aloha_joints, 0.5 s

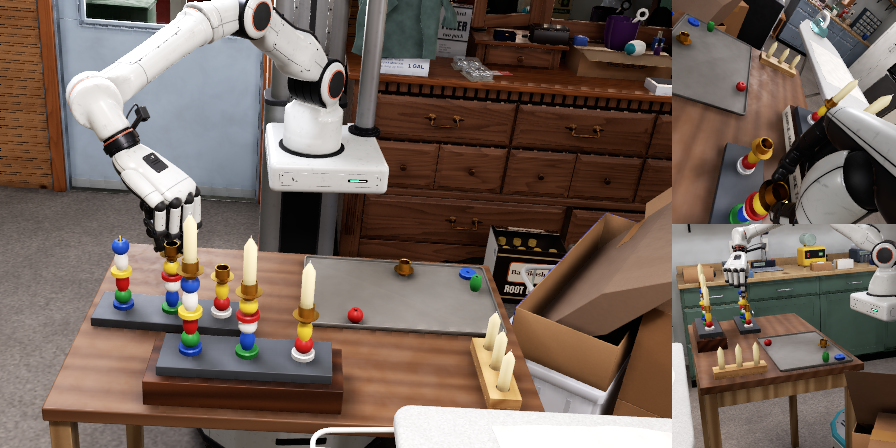R joints 40 49 60 8 97 -139, 642 -315 169, 0 2 -100, 51 86 2, 7, tips 14 46 176, 28 86 179, 10 63 98, -14 59 87, -31 58 79. Torso joints 536. Camera 1935 -219 874, -88 14 -45, 12 99 8
[0.698, 0.857, 1.053, 0.147, 1.694, -2.421, 0.05, 0.014, 0.046, 0.176, 0.028, 0.086, 0.179, 0.010, 0.063, 0.098, -0.014, 0.059, 0.087, -0.031, 0.058, 0.079, 0.536]

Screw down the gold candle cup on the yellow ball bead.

[0.698, 0.853, 1.058, 0.147, 1.691, -2.419, 0.10, 0.021, 0.040, 0.176, 0.022, 0.091, 0.178, 0.010, 0.063, 0.098, -0.014, 0.059, 0.088, -0.030, 0.058, 0.079, 0.536]
